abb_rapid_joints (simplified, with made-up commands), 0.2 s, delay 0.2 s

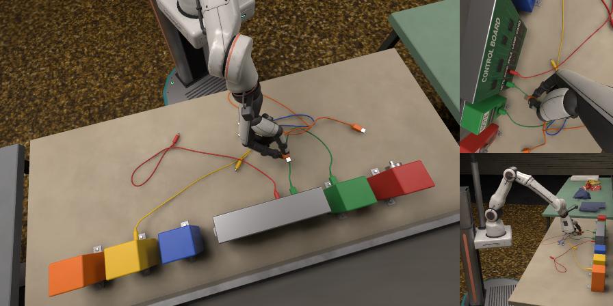R joints 22 24 104 20 40 73, 716 -139 926, 67 56 -49, -16 -53 -83, 0, tips 38 77 168, 32 104 183, 9 62 106, -14 57 94, -30 56 84. Torso joints 479. Base. Camera 815 -380 1510, -29 16 -94, 60 80 -4
MoveAbsJ [22.1,23.5,103.8,20.0,40.0,73.0], v10, fine, tool0;
g_MoveTo 0.0;
Set_thumb [37.7,77.0,167.6];
Set_index [31.7,104.0,182.9];
Set_middle [9.1,62.1,105.7];
Set_ring [-13.8,56.6,94.2];
Set_little [-30.1,55.5,84.3];
Set_torso [479.0];
Set_base [0.0,0.0,0.0];

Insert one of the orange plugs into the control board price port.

MoveAbsJ [32.7,27.4,103.7,35.3,44.5,56.9], v400, fine, tool0;
Set_thumb [38.1,86.1,163.0];
Set_index [31.1,93.4,181.7];
Set_middle [9.2,62.2,105.5];
Set_ring [-13.9,56.6,94.1];
Set_little [-29.8,55.5,84.4];
Set_base [0.1,0.0,0.0];
